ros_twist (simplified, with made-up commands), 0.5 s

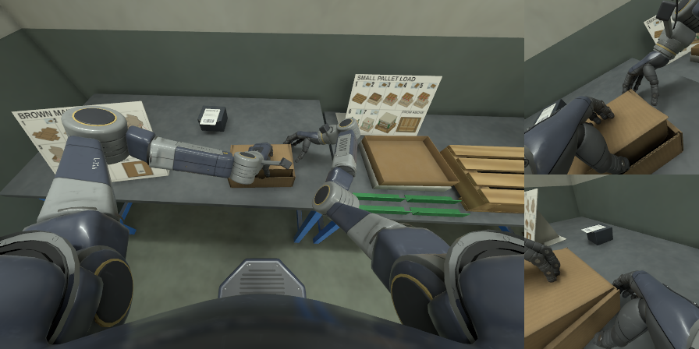R 595 -128 56, -33 55 -77, 86 52 0, 78, tips 15 1 125, 21 93 126, 4 93 126, -13 93 122, -27 91 108. L 500 -26 108, 16 -23 -96, -98 9 -19, 74, tips 15 -1 124, 21 -86 126, 4 -94 125, -12 -91 121, -27 -85 110. Base. Head 0 57. Camera 103 0 647, 54 0 -84, 0 -100 0

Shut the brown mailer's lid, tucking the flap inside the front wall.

right_twist: {linear: {x: 0.000, y: 0.000, z: 0.000}, angular: {x: 0.00, y: 0.00, z: 0.00}}
right_gripper: {position: 0.077}
right_thumb: {thumb_x: 0.000, thumb_y: 0.000, thumb_z: 0.000}
right_index: {index_x: 0.000, index_y: 0.000, index_z: 0.000}
right_middle: {middle_x: 0.000, middle_y: 0.000, middle_z: 0.000}
right_ring: {ring_x: 0.000, ring_y: 0.000, ring_z: 0.000}
right_little: {little_x: 0.000, little_y: 0.000, little_z: 0.000}
left_twist: {linear: {x: -0.005, y: 0.000, z: -0.002}, angular: {x: 0.00, y: 0.03, z: 0.00}}
left_gripper: {position: 0.059}
left_thumb: {thumb_x: 0.000, thumb_y: -0.004, thumb_z: -0.001}
left_index: {index_x: 0.000, index_y: 0.000, index_z: 0.000}
left_middle: {middle_x: 0.000, middle_y: 0.000, middle_z: 0.000}
left_ring: {ring_x: 0.000, ring_y: -0.002, ring_z: 0.002}
left_little: {little_x: 0.000, little_y: 0.000, little_z: 0.000}
cmd_vel: {linear: {x: 0.000, y: 0.000}, angular: {z: 0.000}}
head: {pan: 0.00, tilt: 0.00}
